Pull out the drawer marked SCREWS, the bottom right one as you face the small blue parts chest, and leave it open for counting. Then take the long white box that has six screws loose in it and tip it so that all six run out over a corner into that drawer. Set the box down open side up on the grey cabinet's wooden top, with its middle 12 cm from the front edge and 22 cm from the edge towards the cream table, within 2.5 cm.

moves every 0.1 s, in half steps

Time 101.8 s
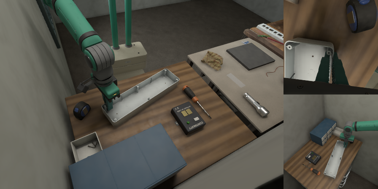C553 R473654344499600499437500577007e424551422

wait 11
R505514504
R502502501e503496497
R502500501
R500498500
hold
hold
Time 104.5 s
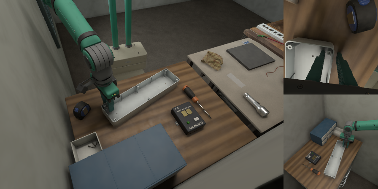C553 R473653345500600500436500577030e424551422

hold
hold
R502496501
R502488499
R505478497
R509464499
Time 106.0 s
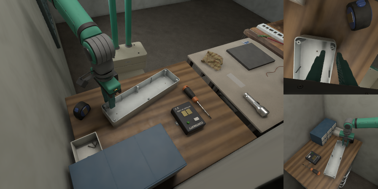C553 R475646344500600500437500577030e424547422

R493510515
R485520527e483502520
R484524524e486504519
R491524514e493508508
R498520506
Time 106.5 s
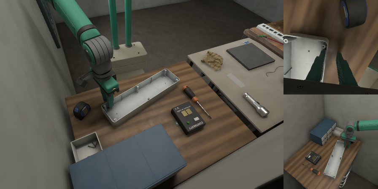C553 R473651349500600500436500577030e422548425

R499514502
R505508504
R512506508
R517504512
R517500512
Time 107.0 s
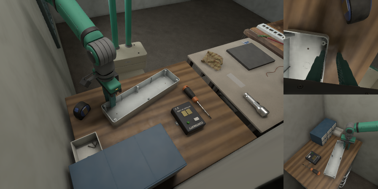C553 R475653351500600500437500577030e422549425

R512490508
R507478498
R509466486
R513460479e514476488
R509472484
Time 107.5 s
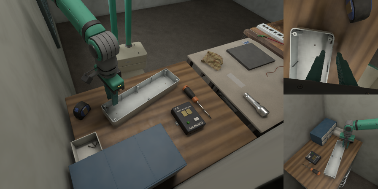C553 R478646348500600499436500577030e423546424

hold
hold
hold
R487508502
R476518503
R474522504
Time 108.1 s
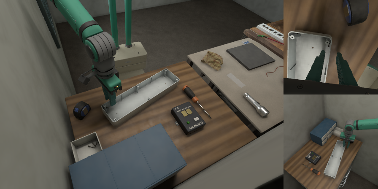C553 R475648348500600500437500577030e423546424

R480522502
R487518500
R494514500
R498510499
R498510499
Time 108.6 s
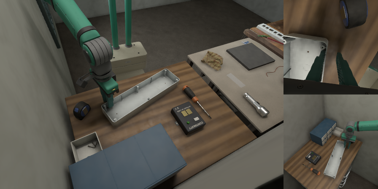C553 R472652349500600500437500577030e421550425

R500510500
R500510500
R500512500e503500497
R500510500
hold
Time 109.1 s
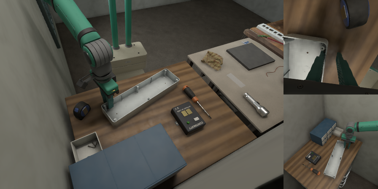C553 R472653349500600499436501577030e422550425

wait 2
R502504501
hold
R502502499
R506502495
R509502490
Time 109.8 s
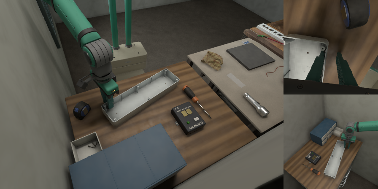C553 R472653348500600499437500577030e422550425

R512502489
R514502488
R512502487
R510502488
R509502490
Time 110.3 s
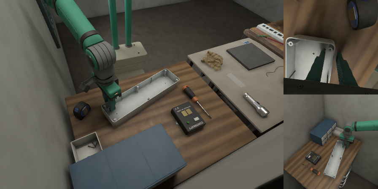C553 R475653345500600500437500577030e424551422

R509502492
hold
hold
hold
R502502501500500500540
R502498501500500500540
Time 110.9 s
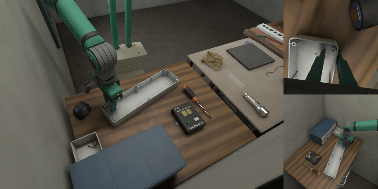C553 R476653344500600499437500577031e425551421

R502488501500500500540
R504474501500500500540
R509456505496500507540e503458503
R513446506490500514527e508440502
R517448505483500520500e515434498
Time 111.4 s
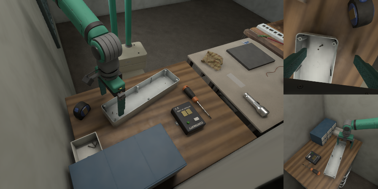C553 R478645345495600496437500577128e426543421

R519458506480500525500
R523466507479500529500
R521472506477500528500
R524478505477500528500
R525480506479500527500e540486466
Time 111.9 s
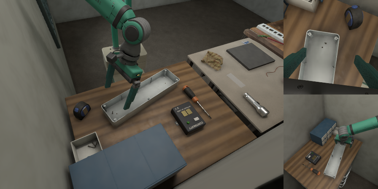C553 R483636347471592476437500577128e434530417

R528482504479502527500e540508460
R529484507477502528500e547510456
R533486508477500528500
R534488506477500528500
R536492507479500529500
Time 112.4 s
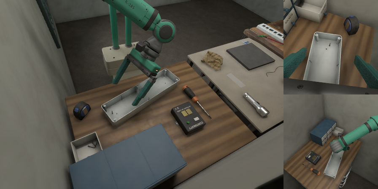C553 R491632348449575458437501578128e447531405

R539498510479500529500
R536506511480500523500
R532512512486500519500e580516458
R519510508493500510500e556502473
hold
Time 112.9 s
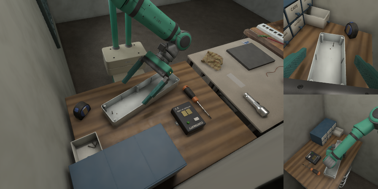C553 R500633351437557448437500577128e467535393

hold
R502500501
R500500500500500500500
R500500500
R500512500
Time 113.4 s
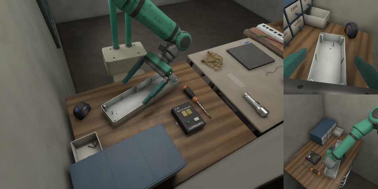C553 R500634351437557448437501578128e467535393

R502534501
R502552501
R502558501
R500552500
R500542500
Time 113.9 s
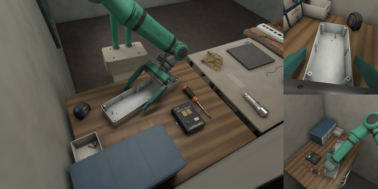C553 R500647351436557448437500578128e469545390

R500528500
hold
hold
hold
R500500500500500500468
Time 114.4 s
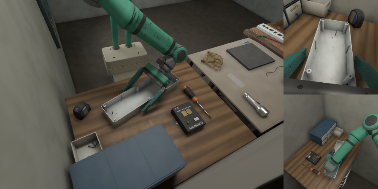C553 R500649351436557448437500578123e469548389

hold
hold
hold
hold
hold
R500492500
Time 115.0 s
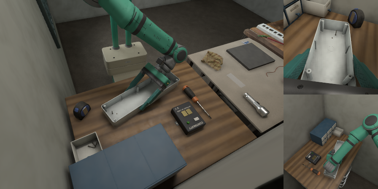C553 R500649351436557448437500578102e469548389

R500478500e501478502
R499460496503502497500
R499444489504504493500
R498432480508508488500
R498426472510510482500
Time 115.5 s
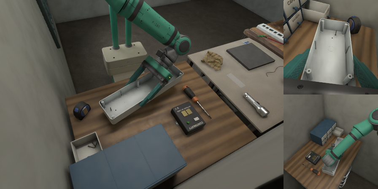C553 R500636348438563453440501580102e465538393

R494428465511512478500
R491432462511512478500e460450534
R488438457511512478500e465460531
R486444452511512478500e468472528
R481448446511512478500e472482523
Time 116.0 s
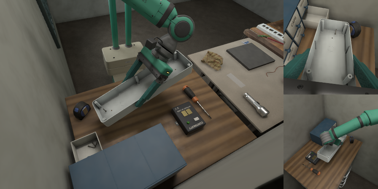C553 R497620337448579468450503587102e455527401

R477452439510512480500e478492516
R472460433508510481500e484500510
R469470432507508485500e493508502
R471480439504506489500e499510498
R477490451
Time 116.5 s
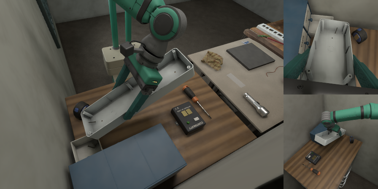C553 R489612320458588478458503591102e452527403

R485494468501500498500
R494498486
hold
hold
hold
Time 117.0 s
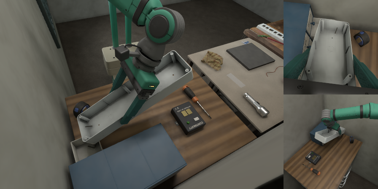C553 R488611317458588478458503591102e453529402

R499492491500508492500
R495484482503516484500
R493480475503520476500
R494478473500522473500
R490476472494524471500
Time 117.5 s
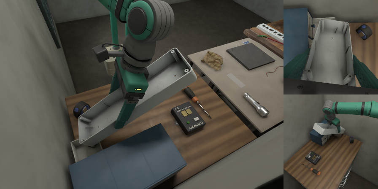C553 R486607312472595484474508596102e451531402

R487478473492524472500
R484480476489526474500e472504516
R489482482485526474500
R490484486480524477500
R493488489477524480500
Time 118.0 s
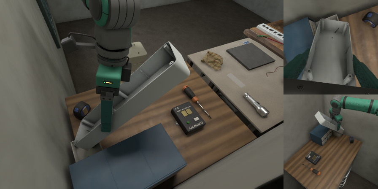C553 R483603306490596475500525597102e443534407

R496490493476524484500
R499492498472522487500
R500494500472522489500e462496536
R500496500471522491500e467496534
R501500498471522491500e470502529
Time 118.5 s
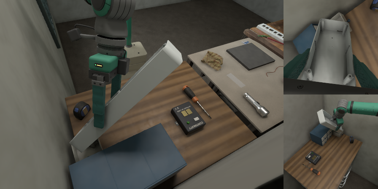C553 R483602306491588453524548585102e433534416

R502504501469522493500
R502508499468522494500
R504512499470522497500
R507514498469522499500
R507516496468522501500
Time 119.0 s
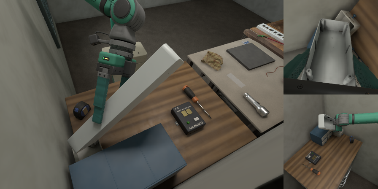C553 R483605305481571432540569561102e428538420

R507520496469522499500
R506520495469522499500
R501522496468520496500
R499522498466520494500e504560487
R497516503467518492500
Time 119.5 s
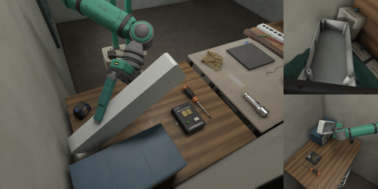C553 R484611304468549419552581529102e429553416

R497508510467516490500
R493504515466512488500
R492504519464510487500
R491502522464510487500e488562519
R490502524464508487500e492560519
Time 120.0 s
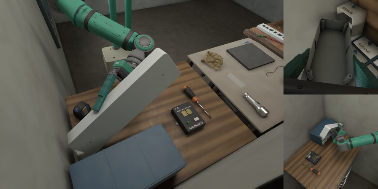C553 R482612309463526411562578497102e427570419

R490504526464506487500e490562524
R487508528464504489500
R488508526466502489500
R487508523467502490500
R488508519472500489500
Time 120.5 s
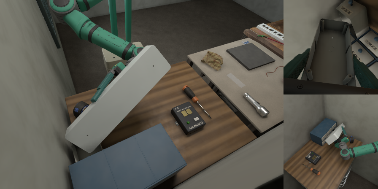C553 R479614316462500407569566472102e424587427

R493508515480500492500e499532516
R495504509489500496500
hold
hold
hold
R496498505496498493500
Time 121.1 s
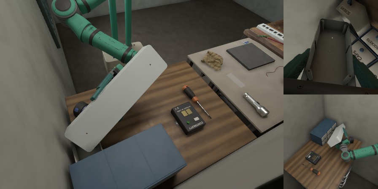C553 R478615317463494407571563468102e424591429

R495498511490494486500
R491498514484488483500
R487498515483486480500
R485498514486484479500
R486500512489482480500e471496546
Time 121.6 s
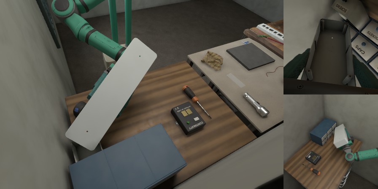C553 R475615321471488405583546469102e419596440

R487500509492484485500
R490500505495488488500
R495500503
hold
hold
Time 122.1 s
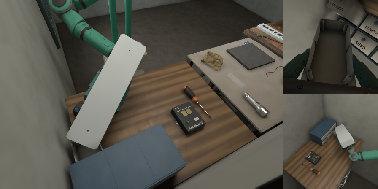C553 R473615322479486403589537475102e415594446

R504484499508498509500
R511466497516496515500
R518456497521496521500
R524452497523496526500e490398472
R527454502525494528500e497386468
